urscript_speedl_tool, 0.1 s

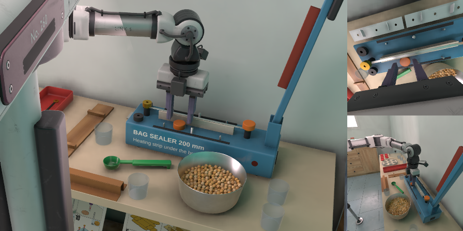R 56 606 992, 0 100 0, 95 0 -30, 40. Base. Camera 710, 3 52 85, 100 -7 0

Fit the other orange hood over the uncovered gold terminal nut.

speedl(in_tool([-0.005, -0.003, 0.044, 0.00, 0.00, 0.00]), a=5)
rq_move(163)
set_base([0.000, 0.000, 0.00])
